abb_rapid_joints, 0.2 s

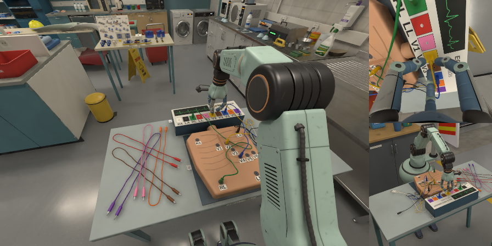R joints 9 29 69 2 72 36, 562 -82 123, -1 0 -100, 71 -71 -1, 21, tips 0 -19 146, 16 9 147, -16 9 146. Torso joints 186. Base. Head -13 46. Camera 56 192 587, 68 -16 -72, -22 -97 0
MoveAbsJ [8.5,28.9,68.7,1.8,72.2,36.3], vmax, fine, tool0;
g_MoveTo 21.2;
Set_thumb [0.0,-19.2,146.3];
Set_index [16.1,9.3,146.6];
Set_middle [-15.5,9.1,146.1];
Set_torso [185.9];
Set_base [0.0,0.0,0.0];
Set_head [-12.9,45.8];

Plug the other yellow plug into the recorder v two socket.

g_MoveTo 23.5;
Set_thumb [0.0,-20.2,146.2];
Set_index [17.4,10.1,146.4];
Set_middle [-16.6,10.1,146.1];
Set_head [-12.8,45.8];
